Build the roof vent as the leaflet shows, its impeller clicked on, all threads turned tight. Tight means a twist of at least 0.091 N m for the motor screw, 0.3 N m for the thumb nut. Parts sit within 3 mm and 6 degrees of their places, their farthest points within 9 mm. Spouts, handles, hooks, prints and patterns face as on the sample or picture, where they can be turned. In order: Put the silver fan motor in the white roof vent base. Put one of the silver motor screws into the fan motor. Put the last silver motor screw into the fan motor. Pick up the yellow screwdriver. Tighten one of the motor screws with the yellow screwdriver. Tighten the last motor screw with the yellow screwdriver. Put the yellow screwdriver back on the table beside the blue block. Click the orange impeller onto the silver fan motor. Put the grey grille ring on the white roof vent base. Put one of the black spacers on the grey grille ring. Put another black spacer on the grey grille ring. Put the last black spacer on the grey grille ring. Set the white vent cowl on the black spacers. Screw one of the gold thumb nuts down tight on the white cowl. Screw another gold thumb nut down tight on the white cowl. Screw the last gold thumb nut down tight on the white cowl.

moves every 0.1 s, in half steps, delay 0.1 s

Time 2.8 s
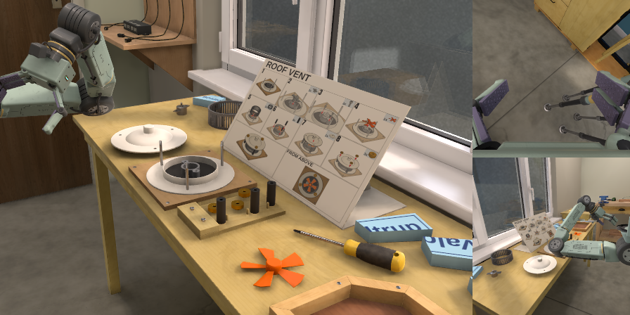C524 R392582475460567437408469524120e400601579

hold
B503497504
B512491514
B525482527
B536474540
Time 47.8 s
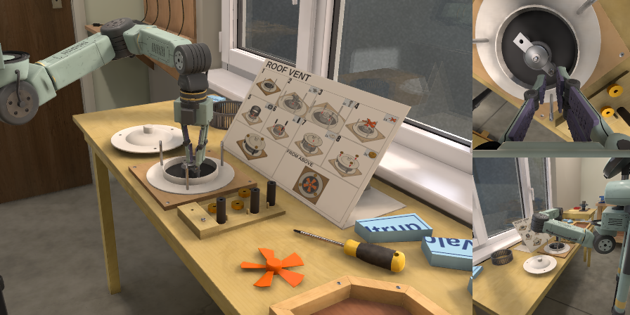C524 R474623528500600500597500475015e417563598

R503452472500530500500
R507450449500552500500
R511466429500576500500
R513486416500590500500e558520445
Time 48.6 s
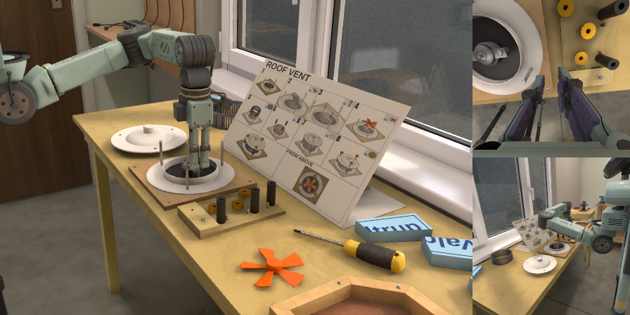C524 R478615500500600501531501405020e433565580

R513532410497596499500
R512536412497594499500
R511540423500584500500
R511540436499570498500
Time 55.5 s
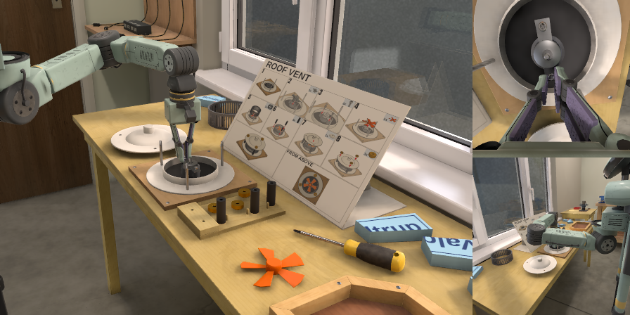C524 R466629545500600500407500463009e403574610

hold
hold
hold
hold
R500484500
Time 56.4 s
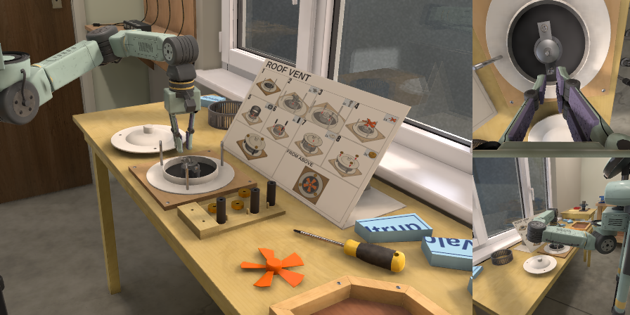C524 R466620545500600500407500463015e403570610

R500462500
R500480500
R500494500
hold
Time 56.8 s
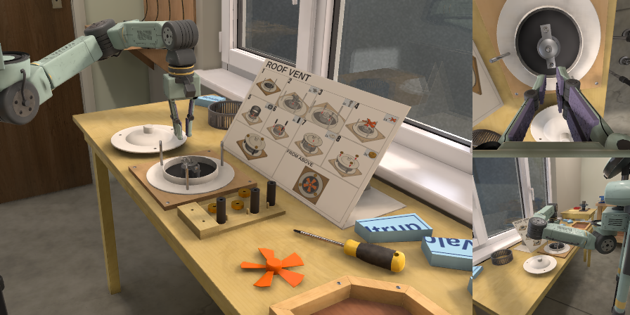C524 R466613545500600500407500463015e402566609

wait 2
B500498500
B500495500
B500492500
B500489500
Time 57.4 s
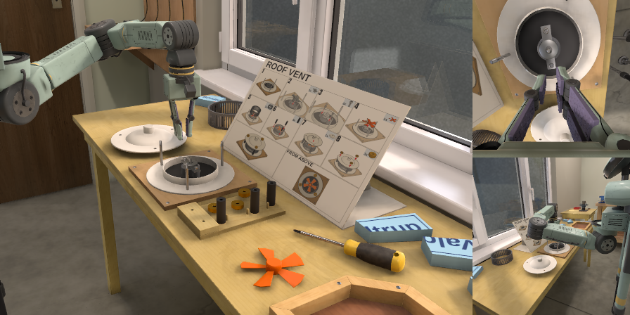C524 R466613545500600500407500463015e403566608

B499485500
B499482500
B500479501
B500476501
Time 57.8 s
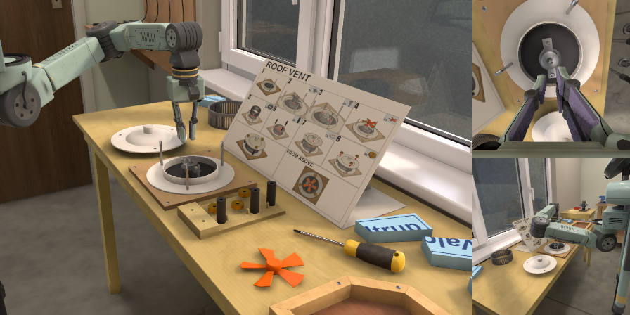C524 R469613539500600500407500463015e406566603

B499473500
B499471500
B499469500
B499466501
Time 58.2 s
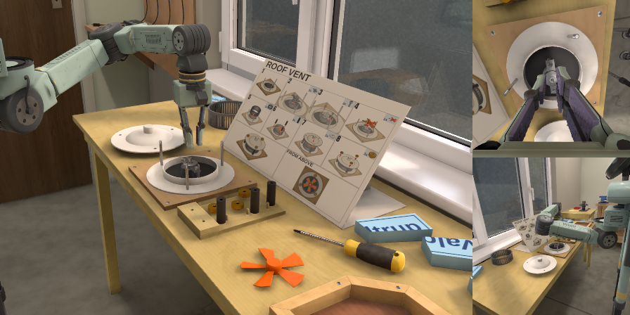C524 R474613529500600500407500463015e411566593

B499464501
B500462500
B500460500
B499459501
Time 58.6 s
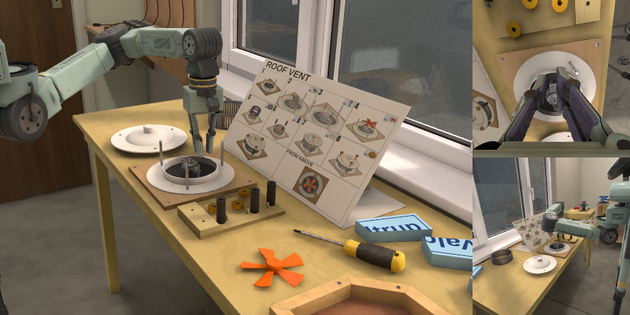C524 R482613516500600500407500463015e419566579

B499457501
B499456500
B499456500
B499455501
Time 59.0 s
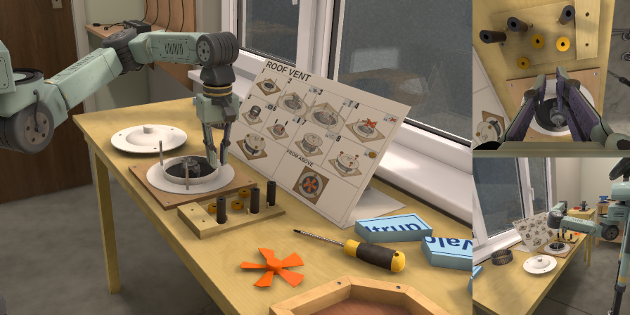C524 R490613503500600500407500462015e428566563

B499455501
B499456500
B499455500
B499455501
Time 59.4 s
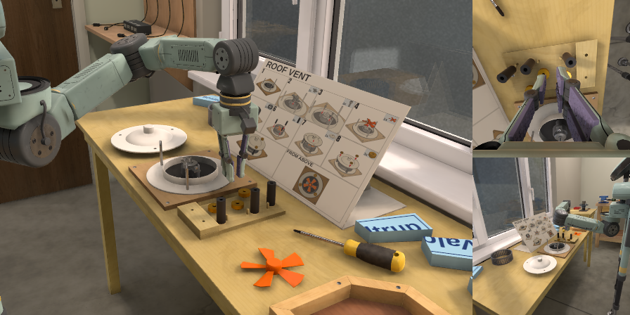C524 R501613484500600500407500462015e437566547

B499457501
B499457501
B499459500
B499461500
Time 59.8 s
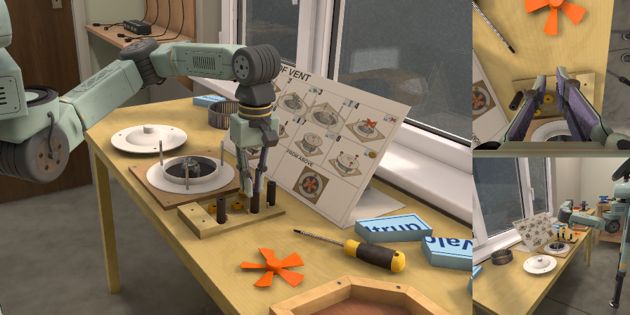C524 R510613467500600500408500462015e447566530

B499462500
B499464501
B499465501
B499468501
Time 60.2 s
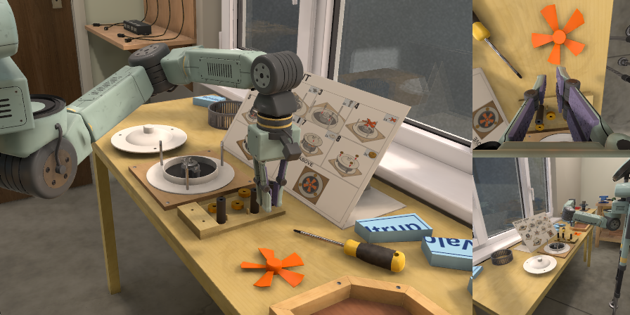C524 R518613454500600500407500462015e455566516

B499471500
B499473500
B500476500
B500479500
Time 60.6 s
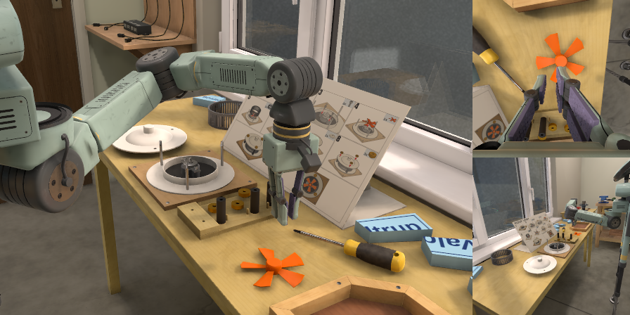C524 R525613442500600500408500462015e461566504

B500482500
B499485500
B499489500
B500492500
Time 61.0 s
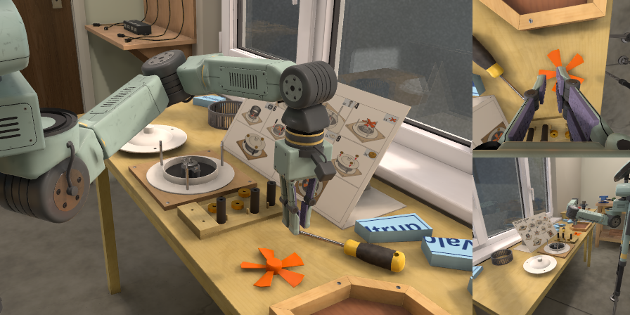C524 R529613435500600500408500462015e465566497

B500495501
hold
hold
hold
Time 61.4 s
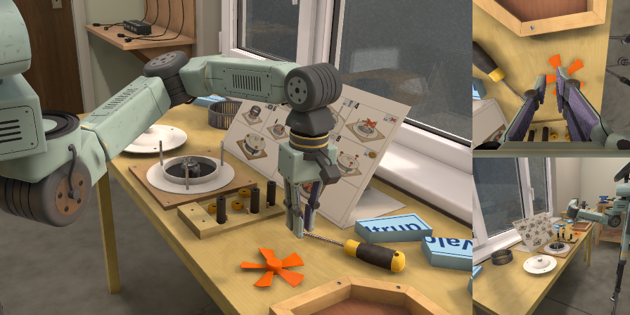C524 R530613433500600500408500462015e466566495

hold
hold
hold
R519504506500492500540
R541510516501482502540
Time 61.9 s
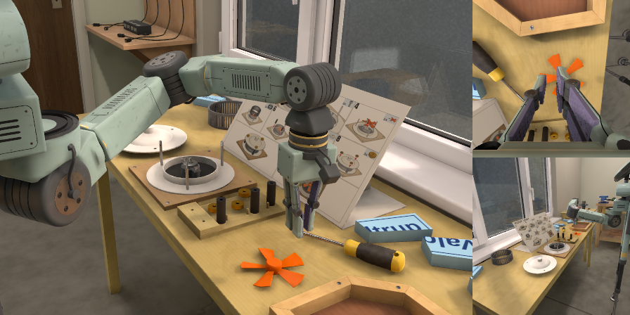C524 R530613433500600500408500462015e466566496

R566518527503472503540
R583522534503464503538
R595524539505458503500
R597526540505456503500
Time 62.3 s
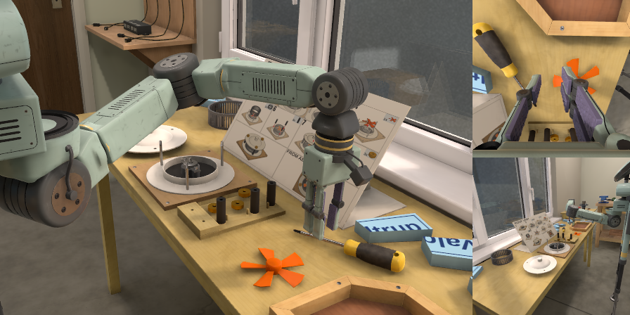C524 R541616437498600501415499448031e473566492

R596528538504458501500
R584530534504462501500
R563530526506472500500
R537528515504484499500
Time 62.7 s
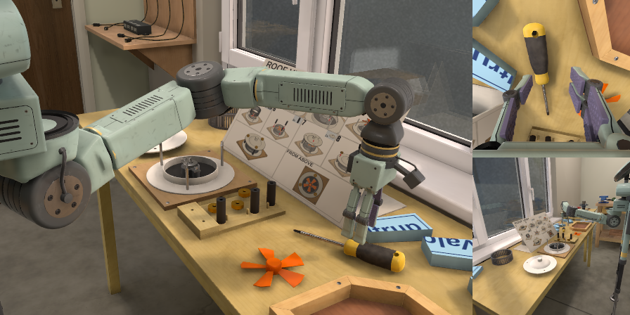C524 R563623446494600502438498421058e485569483

R517516507501492497500
hold
hold
hold
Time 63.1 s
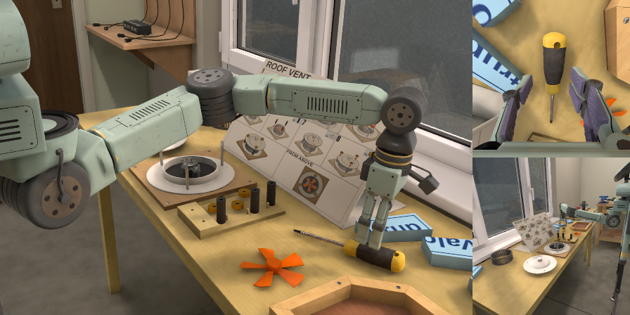C524 R568626448494600504445499417058e488571480

R506496492500502500500
R510492484500504500500
R508502485
R504514492
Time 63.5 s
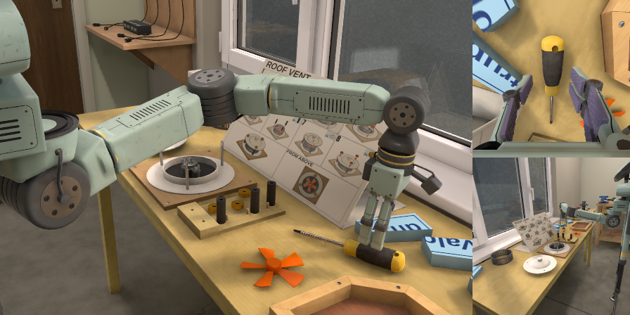C524 R569625447494600504443500418058e489570479

R503514497
hold
hold
hold
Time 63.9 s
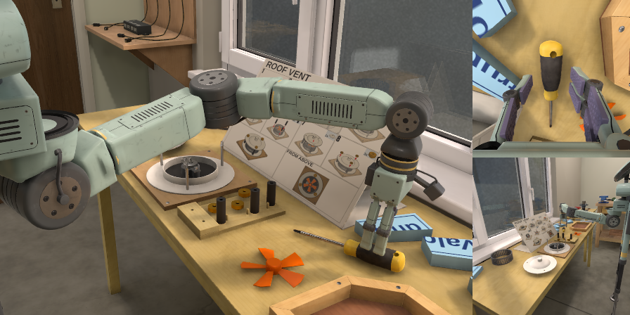C524 R570627446494600504443500418058e490571478

R498516501
R498532501
R500542500
R500542500
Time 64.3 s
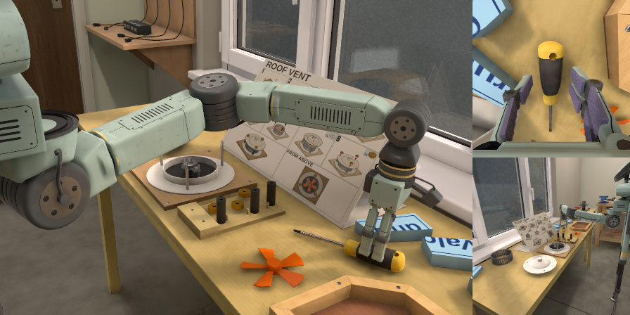C524 R570632446494600504443500418058e490573479

R500534500
R500522500
R500510500
hold
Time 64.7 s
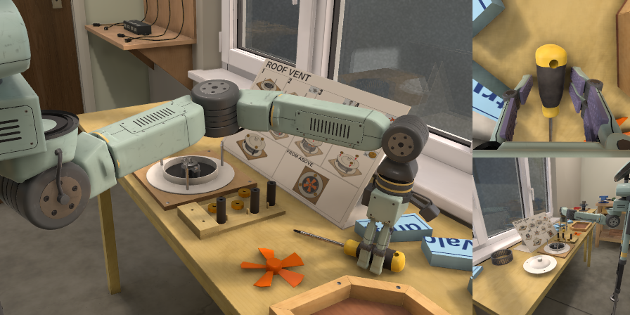C524 R570638446494600504443500418058e490576479

hold
R500500500500502500466
hold
hold
hold
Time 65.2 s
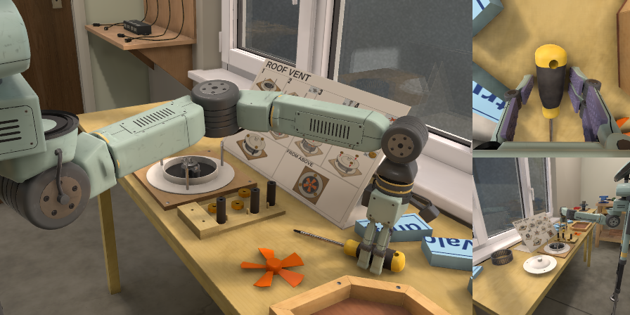C524 R570639446494600504442500418054e490577479

hold
hold
hold
hold
